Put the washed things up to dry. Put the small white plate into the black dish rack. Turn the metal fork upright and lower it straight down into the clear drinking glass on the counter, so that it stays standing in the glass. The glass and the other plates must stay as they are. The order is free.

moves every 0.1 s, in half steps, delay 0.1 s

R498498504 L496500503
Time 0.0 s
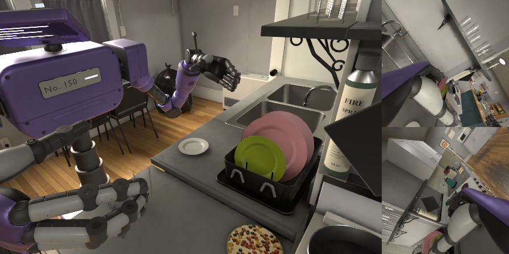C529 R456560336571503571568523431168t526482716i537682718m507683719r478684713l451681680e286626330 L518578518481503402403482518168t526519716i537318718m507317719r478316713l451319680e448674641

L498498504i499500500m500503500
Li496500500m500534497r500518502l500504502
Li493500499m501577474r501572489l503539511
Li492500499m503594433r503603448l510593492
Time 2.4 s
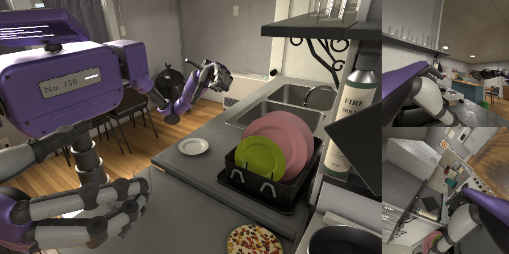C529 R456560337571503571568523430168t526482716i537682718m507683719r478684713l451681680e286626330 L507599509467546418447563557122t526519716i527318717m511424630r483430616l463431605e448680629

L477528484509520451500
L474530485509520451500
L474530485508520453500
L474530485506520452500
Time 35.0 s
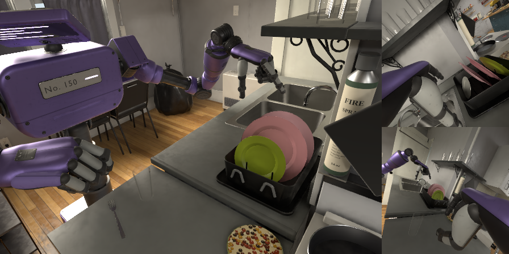C529 R422613384539585535590456508029t527541708i529616698m511576630r483570616l462568604e262629334 L571601509523595479426531560122t526519716i526318717m511424630r483429615l463432604e504632622

R493506510497496501500t500508498i501493497m500500498r500500497l501500498
R493506510496496500500t499497502i500499499m499500500r499500500l501500500
R493506510496496500500t500498496m500500501r500500501
R493506510494498499500t501499493
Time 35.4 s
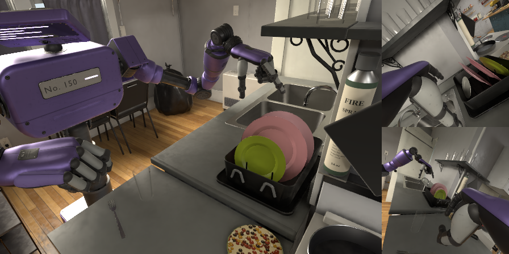C529 R421615386537587533589457512022t528546702i530612697m511576629r482570615l463568603e263628334 L571601509523595479427531560122t526519716i526318717m511424630r483429615l463432604e504632622

R493508510493498501500t501503496i500501501
R490506511496496500500t500501500
R493506510496496500500t500505499i501494498m500500497r500501497l500500498
R493508510494498499500t501502500i499500500m499500500r499500500l501500500e512500499
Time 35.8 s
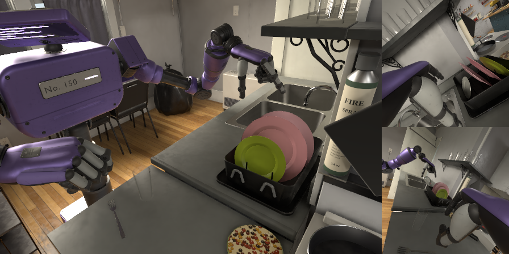C529 R420617388536588530589458516022t529547696i529615698m511576630r483570616l463568604e262628334 L572601509523595479426531560122t526519716i526318717m511424630r483429615l463432604e504632622

R496504516494496499500t500502500i499501500m500500501l500500501e503468486
R498502521491494500500i499503501r500500501l500500501e493424470
R496502516492496498500e480400468
R488504505e460396478
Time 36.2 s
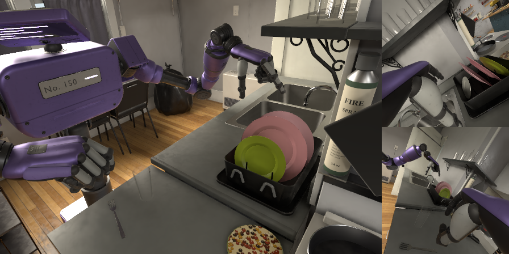C529 R420619391534590526589460522019t529550696i529614698m511576630r482570616l462568604e260619330 L571601509523595479426531560122t526519716i526318717m511424630r483429615l463432604e503632622

R485506499499500497500e461412485
R488506501497500496500e479428489
R492506507497500496500e493438492
R492506507498500499500e497446492
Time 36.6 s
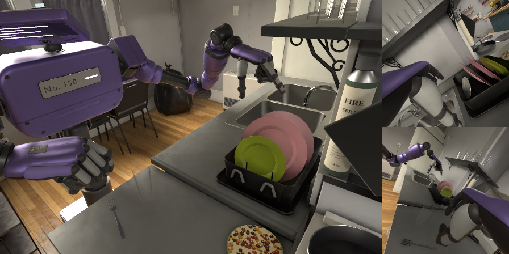C529 R418621391534591523589461524019t529550696i529615698m511576630r483570615l462568604e252598326 L571601509523595479426531560122t526519716i526318717m511424630r483429615l463432604e503632623

R490506506498498499500e499456493
R492506507496498498500e505464494
R493506510496498498500e510466494
R493506510496498500500e513470493
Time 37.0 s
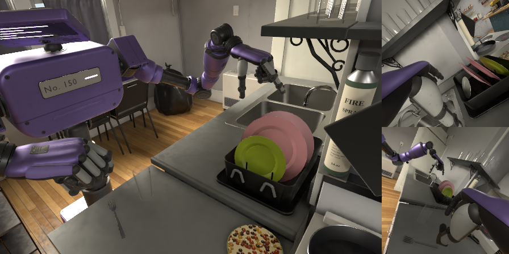C529 R417623392534592521588461527019t529550696i529615698m511576630r483570615l462568604e249586326 L571601509523595479426531560122t526519716i526318717m511424630r483429615l463432604e503632623

R494506508496498500500e517482493
R494506508496498500500e523494494
R494508508495498502500e524502492
R493508510e525502495
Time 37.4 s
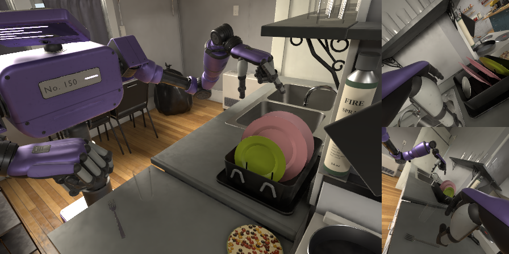C529 R416625394534592518588462529019t529550696i529615698m511576630r483570615l462568604e249580325 L571601509523595479426531560122t526519716i526318717m511424630r483429615l463432604e504632622

R493508510497498501500e525502495
R493508510496496500500e523502494
R496508509496496500500e521502493
R494514513493496501500e526498493
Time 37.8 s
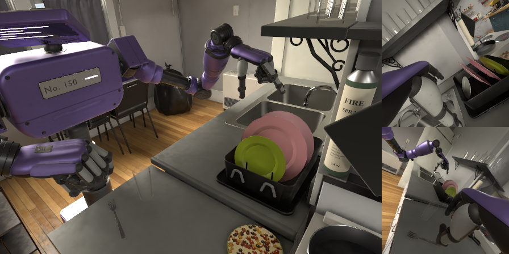C529 R415628395533593516587464532019t529550696i529615698m511576630r483570615l462568604e249580325 L571601509523595479426531560122t526519716i526318717m511424630r483429615l463432604e504632622

R489528521488494505500e539492488
R487538527487492507500e547496488
R489538526489492508500e545502487
R488536523492492507500
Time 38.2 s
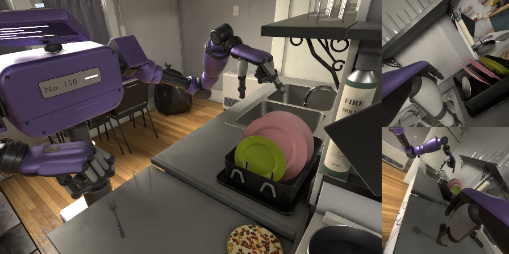C529 R413634399529595510587469539019t529550696i529615698m511576630r483570615l462568604e253578324 L572601509523595479426531560122t526519716i526318717m511424630r483429615l463432604e503632622

R489536521492494507500
R491538522493494510500
R494538521495494511500
R495538520495494511500
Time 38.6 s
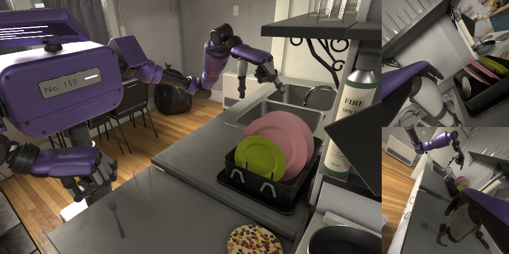C529 R411643403522597506587477545019t529550696i529615698m511576630r483570615l462568604e259579323 L571601509523595479426531560122t526519716i526318717m511424630r483429615l463432604e504632622

R494538517496496512500
R494540517498496513500
R496540516498496513500
R497538514496496512500e555506494
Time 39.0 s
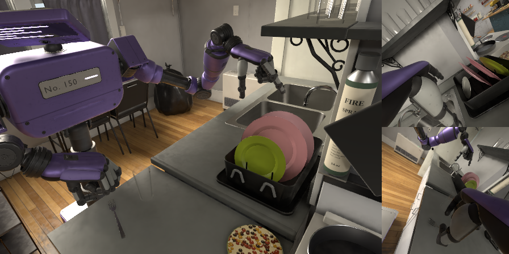C529 R409652406513599505587487548019t529550696i529615698m511576630r483570615l462568604e268581321 L571601509523595479426531560122t526519716i526318717m511424630r483429615l463432604e504632622

R497532514497496510500
R496520512499498506500
R496508507
hold
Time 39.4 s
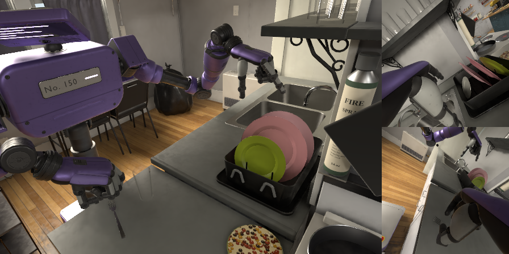C529 R409659408506600504586493550019t529550696i529615698m511576630r483570615l462568604e275582320 L572601509523595479426531560122t526519716i526318717m511424630r483429615l463432604e503632623

R497498501498500499500
hold
hold
hold
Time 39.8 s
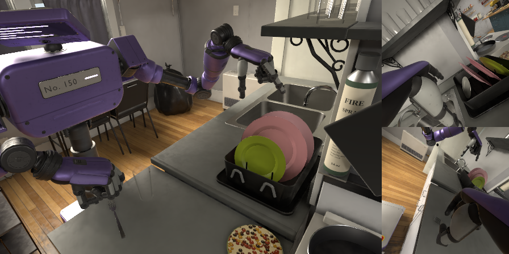C529 R409659408506600503586493550019t529550696i529615698m511576630r483570615l462568604e275582320 L572601509523595479426531560122t526519716i526318717m511424630r483429615l463432604e503632622

hold
hold
hold
hold
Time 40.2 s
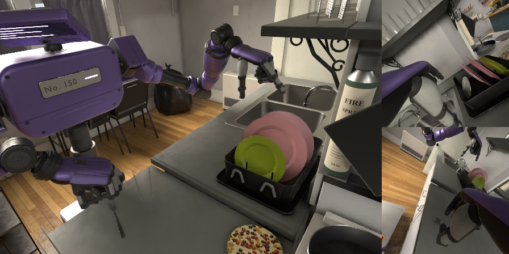C529 R409659408506600503586493550019t529550696i529615698m511576630r483570615l462568604e275582320 L572601509523595479426531560122t526519716i526318717m511424630r483429615l463432604e503632622

hold
hold
R504514504
R510528507
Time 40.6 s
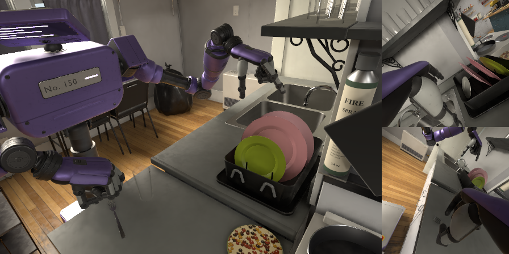C529 R409659408506600503586493550019t529550696i529615698m511576630r483570615l462568604e275582320 L571601509523595479426531560122t526519716i526318717m511424630r483429615l463432604e503632622

R513540509
R514542507
R511536505
R506526505501498498500
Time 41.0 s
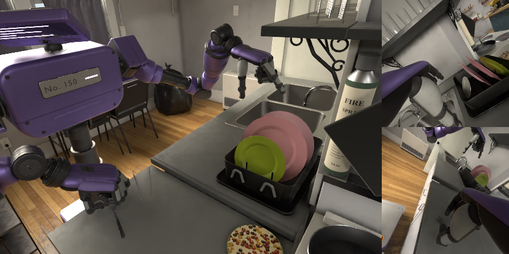C529 R412668409505600503586494550019t529550696i529615698m511576630r483570615l462568604e280586320 L572601509523595479426531560122t526519716i526318717m511424630r483429615l463432604e503632623

R500518504
R499516502
R497508501499502497500
hold
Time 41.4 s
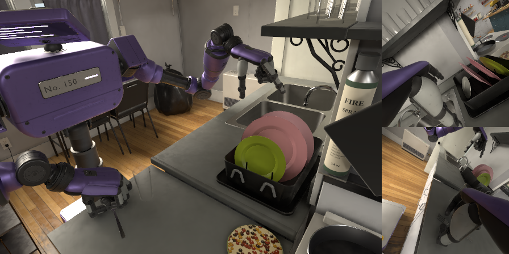C529 R413671410505600504586494551019t529550695i529615698m511576630r483570615l462568604e281589320 L571601509523595479427531560122t526519716i526318717m511424630r483429615l463432604e503632623

R499506502
Rt500499501
hold
hold
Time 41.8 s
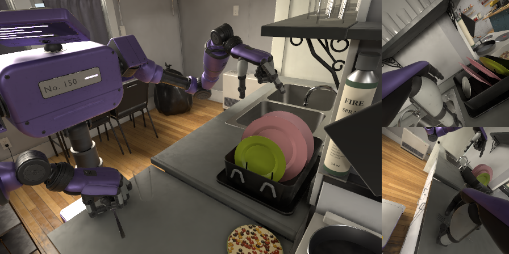C529 R413671410506600503586494551019t529550695i529615698m511576630r483570615l462568604e281589320 L571601509523595479426531560122t526519716i526318717m511424630r483429615l463432604e503632623

Rt500499501
hold
hold
hold
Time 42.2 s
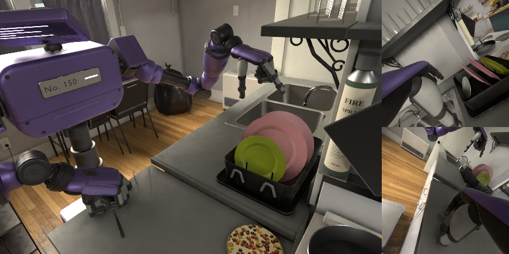C529 R413671410506600503586494551019t529550695i529615698m511576630r483570615l462568604e281589320 L571601509523595479426531560122t526519716i526318717m511424630r483429615l463432604e503632623

Rt500499502
Rt500504501i500496500
R497504501t500505501i500495500
Ri501495500
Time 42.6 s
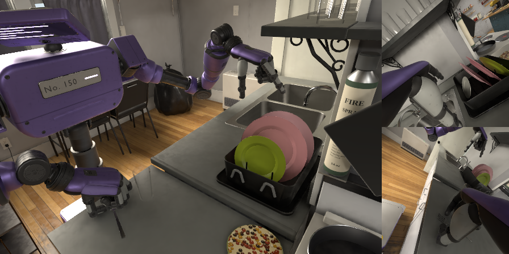C529 R413671410505600503586494551018t529551695i529613698m511576630r483570615l462568604e281589320 L571601509523595479426531560122t526519716i526318717m511424630r483429615l463432604e503632623

R499502502i501495500
Rt500502500i501495500
Rt500502500i500495500
Rt500503500i500495500
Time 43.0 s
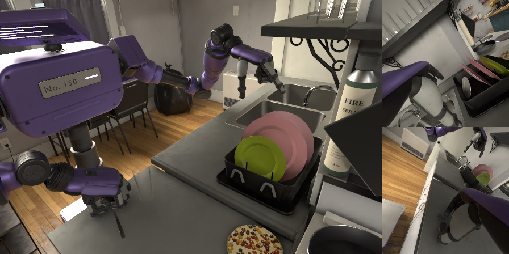C529 R413671409506600503586494551010t529555695i531607698m511576630r483570615l462568604e281589320 L571601509523595479426531560122t526519716i526318717m511424630r483429615l463432604e503632622

Ri500495500
Rt500503501i501495500
R496504503t500503500i501495500
Rt500504500i500495500
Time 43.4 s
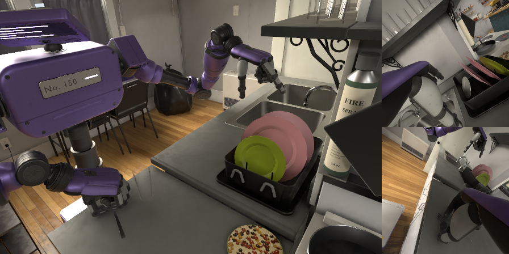C529 R413671410506600503586493551005t529558696i531602698m511576630r483570615l462568604e281589320 L571601509523595479426531560122t526519716i526318717m511424630r483429615l463432604e503632623

Rt500504500i499500500
Rt500501500i500498499m500500499
Rt501504498i501494497m500500496r500500496l501500497
Rt502508497i502490496m500499494r500500495l501501495
